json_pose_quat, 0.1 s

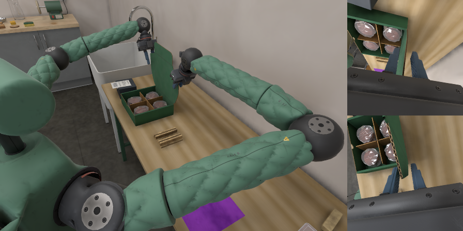R 724 -143 213, 33 41 -85, 80 -60 2, 26. L 916 116 213, -25 -38 -89, 80 -60 2, 26. Base. Camera -87 -479 702, 73 32 -61, 42 -91 3
{"right": {"position": [0.724, -0.143, 0.213], "rotation": [0.113, -0.857, -0.435, -0.251], "gripper": 0.026}, "left": {"position": [0.916, 0.116, 0.213], "rotation": [0.115, 0.870, 0.435, -0.204], "gripper": 0.026}, "base": [0.000, 0.000, 0.000]}

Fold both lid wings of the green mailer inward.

{"right": {"position": [0.724, -0.142, 0.214], "gripper": 0.019}, "left": {"position": [0.915, 0.116, 0.214], "gripper": 0.019}}
